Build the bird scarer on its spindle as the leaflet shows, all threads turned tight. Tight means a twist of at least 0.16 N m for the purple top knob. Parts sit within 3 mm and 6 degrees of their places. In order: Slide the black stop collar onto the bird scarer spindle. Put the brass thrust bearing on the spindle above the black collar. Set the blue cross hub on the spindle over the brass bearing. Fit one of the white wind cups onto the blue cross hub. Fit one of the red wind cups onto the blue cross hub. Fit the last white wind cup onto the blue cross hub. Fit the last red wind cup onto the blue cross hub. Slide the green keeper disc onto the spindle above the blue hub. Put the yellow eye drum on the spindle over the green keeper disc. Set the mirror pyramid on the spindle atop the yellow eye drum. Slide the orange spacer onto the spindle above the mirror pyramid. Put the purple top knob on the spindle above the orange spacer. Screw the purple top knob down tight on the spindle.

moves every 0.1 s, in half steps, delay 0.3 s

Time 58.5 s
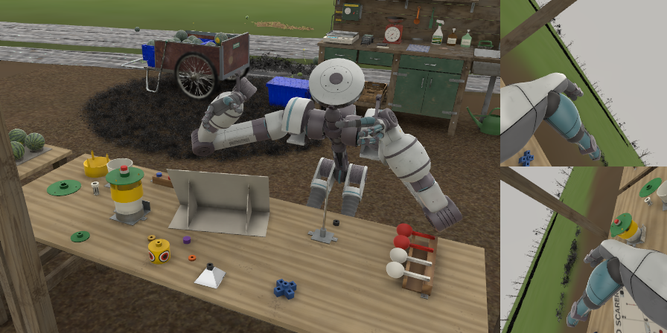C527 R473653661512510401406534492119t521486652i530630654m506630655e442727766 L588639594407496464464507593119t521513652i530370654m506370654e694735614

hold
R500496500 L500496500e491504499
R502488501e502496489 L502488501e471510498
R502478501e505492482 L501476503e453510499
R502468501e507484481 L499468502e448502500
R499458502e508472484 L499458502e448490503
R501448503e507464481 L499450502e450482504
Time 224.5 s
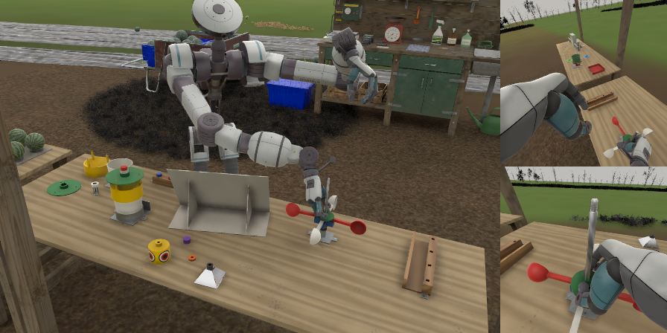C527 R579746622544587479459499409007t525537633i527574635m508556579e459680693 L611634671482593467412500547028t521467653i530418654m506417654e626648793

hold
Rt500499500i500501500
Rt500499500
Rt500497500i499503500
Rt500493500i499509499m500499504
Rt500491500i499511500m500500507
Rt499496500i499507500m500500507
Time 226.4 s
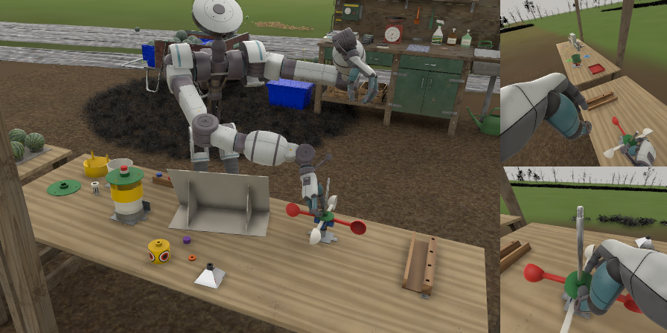C527 R574743624544587479459499409020t524530633i525587635m508554593e453680690 L611634671482593467412500547028t521467653i530418654m506417654e626648794

R445402489502498504500e439450469
R443400478502498504500e443448471
R436408474504498505500e436450474
R424416471502496504500e426454475
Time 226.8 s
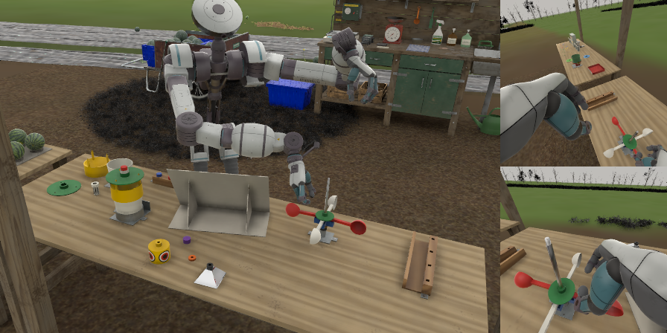C527 R561728627544587479459499409020t524530633i525587635m508554593e438676683 L611634671482593467412500547028t521467653i530418654m506417654e626648793

R416420473502496504500e419456479
R407428474502498504500e414462483
R406430476503498502500e413462488
R403436477502498504500e411466491
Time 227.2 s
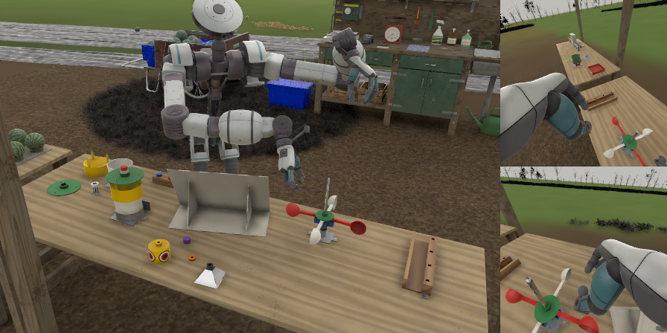C527 R548710622542589481461499408020t524530633i525587635m508554593e425666678 L611634671482593467412500547028t521467653i530418654m506417654e626648794

R402438478502498504500e411466495
R401442480504496505500e410466500
R401440477e410466504
R400442479502498504500e412468508
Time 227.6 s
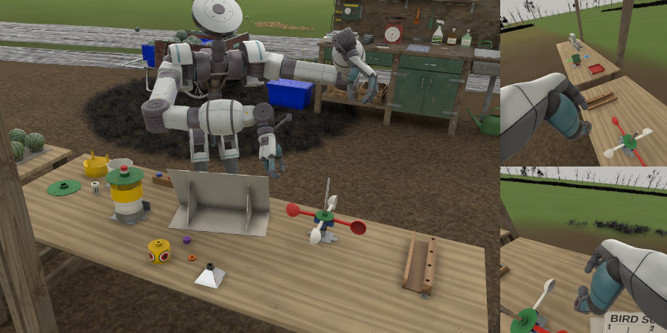C527 R528696617541590482462499407020t524530633i525587635m508554593e406658675 L611634671482593467412500547028t521467653i530418654m506417654e626648794

R400444479502498504500e414470512
R400444479502498504500e415470515
R398444478502498504500e417470519
R398446478502498504500e418472521
